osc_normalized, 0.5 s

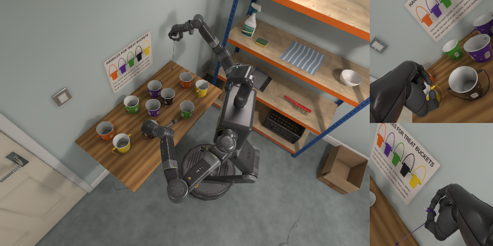R 525 -505 1164, 27 7 -96, 96 9 28, 0, tips 18 36 106, 20 54 108, 7 45 63, -10 43 56, -22 42 51. L 469 165 1010, 26 -8 -96, -86 43 -27, 5, tips 18 -32 106, 18 -61 107, 6 -43 73, -10 -40 65, -21 -39 59. Base. Camera 156 732 2143, 9 -51 -85, -96 -27 7

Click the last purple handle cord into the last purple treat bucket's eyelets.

[0.010, 0.067, 0.276, -0.010, -0.002, 0.016, 1.00, -0.001, 0.000, 0.006, 0.000, 0.005, 0.007, 0.000, 0.000, 0.000, 0.000, 0.000, 0.000, 0.000, 0.000, 0.000, 0.025, -0.165, 0.045, 0.209, -0.164, -0.079, 0.97, 0.000, -0.003, 0.002, -0.001, -0.005, 0.004, 0.005, 0.001, 0.003, 0.005, -0.002, 0.004, -0.001, 0.000, -0.002, 0.000, 0.000, 0.000]
